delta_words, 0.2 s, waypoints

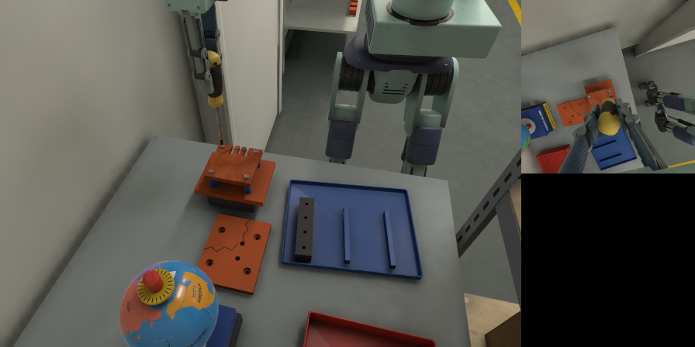R -98 321 514, -1 100 0, 26 0 97, 32. Base. Camera 589, -2 75 66, 100 3 0

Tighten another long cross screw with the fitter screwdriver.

R right 6 up 11 near 9 ccw 11 close 9 B500500500
